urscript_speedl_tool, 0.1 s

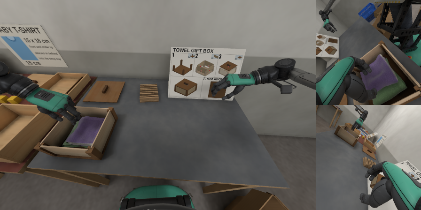R 301 345 379, -34 94 7, -92 -35 20, 43, tips 15 18 124, 24 76 125, 6 76 125, -10 40 66, -22 39 60. L -365 358 243, -5 100 0, -100 -5 8, 45, tips 15 -17 124, 24 -77 125, 7 -78 125, -10 -40 66, -21 -39 59. Base. Head -3 40. Camera 487, 0 74 67, 100 -1 0

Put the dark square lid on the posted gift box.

speedl(in_tool([0.000, 0.000, 0.000, 0.00, 0.00, 0.00]), a=5) # right
rq_move(141) # right
set_thumb([0.000, 0.000, 0.000]) # right
set_index([0.000, 0.000, 0.000]) # right
set_middle([0.000, 0.000, 0.000]) # right
set_ring([0.000, 0.000, 0.000]) # right
set_little([0.000, 0.000, 0.000]) # right
speedl(in_tool([-0.001, 0.002, -0.023, 0.00, 0.00, 0.00]), a=5) # left
rq_move(140) # left
set_thumb([0.000, 0.000, 0.000]) # left
set_index([0.000, 0.000, 0.000]) # left
set_middle([0.000, 0.000, 0.000]) # left
set_ring([0.000, 0.000, 0.000]) # left
set_little([0.000, 0.000, 0.000]) # left
set_base([0.000, 0.000, 0.00])
set_head([0.00, 0.00])
